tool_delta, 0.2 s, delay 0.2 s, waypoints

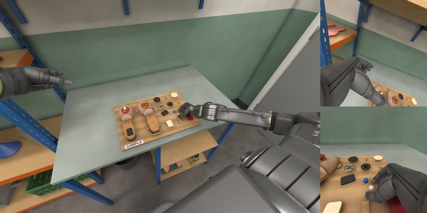R 106 542 460, -63 78 5, 8 0 100, 13, tips 13 21 105, 13 57 105, 5 36 62, -8 34 56, -17 33 50. L -269 203 300, 62 55 56, 74 -18 -65, 81, tips 13 10 103, 18 -89 104, 3 -89 105, -11 -90 102, -24 -88 86. Camera 562, 0 73 69, 100 0 0

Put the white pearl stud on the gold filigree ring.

R500499499500500500491t500507500i500494500m500500500r500500500l499500499 L500500500500500500500
